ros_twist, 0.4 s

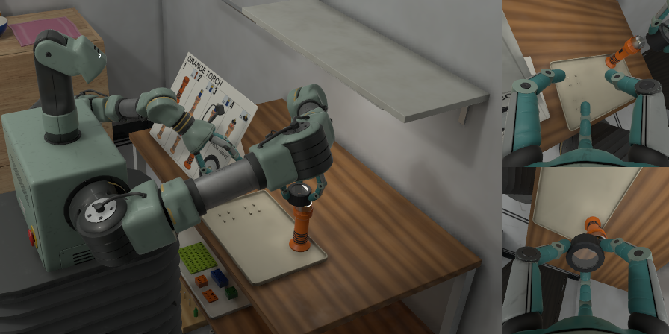R 549 -49 191, 0 0 -100, 100 -4 0, 52, tips 0 -33 146, 29 16 146, -30 17 146. L 483 181 156, 61 -48 -62, 8 -75 66, 68, tips 0 42 147, 36 -21 146, -36 -21 147. Base. Camera -176 -1074 1079, 42 72 -55, 88 -48 3

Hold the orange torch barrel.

right_twist: {linear: {x: 0.019, y: 0.006, z: -0.018}, angular: {x: 0.01, y: -0.01, z: 0.03}}
right_gripper: {position: 0.037}
right_thumb: {thumb_x: 0.000, thumb_y: 0.000, thumb_z: 0.000}
right_index: {index_x: 0.000, index_y: 0.000, index_z: 0.000}
right_middle: {middle_x: 0.000, middle_y: 0.000, middle_z: 0.000}
left_twist: {linear: {x: 0.038, y: -0.110, z: -0.040}, angular: {x: -0.60, y: 0.27, z: 0.18}}
left_gripper: {position: 0.068}
left_thumb: {thumb_x: 0.000, thumb_y: 0.000, thumb_z: 0.000}
left_index: {index_x: 0.000, index_y: 0.000, index_z: 0.000}
left_middle: {middle_x: 0.000, middle_y: 0.000, middle_z: 0.000}
cmd_vel: {linear: {x: 0.000, y: 0.000}, angular: {z: 0.000}}
